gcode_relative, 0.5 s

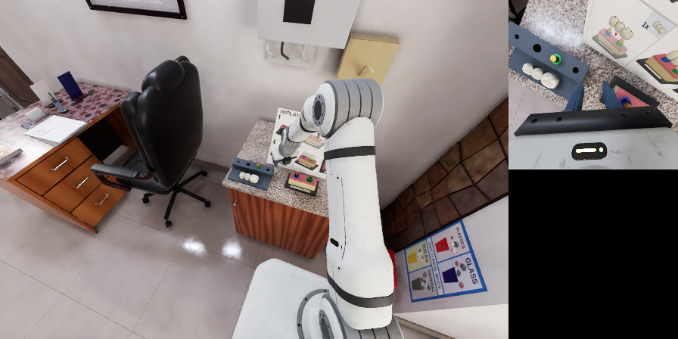R 608 280 122, 23 17 -96, 59 -81 0, 34. Base. Camera -5 178 814, 59 23 -77, 36 -93 0

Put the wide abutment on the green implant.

G91 G1 X0.1 Y99.3 Z-18.3 A-0.4 B1.0 C7.4 S33.6
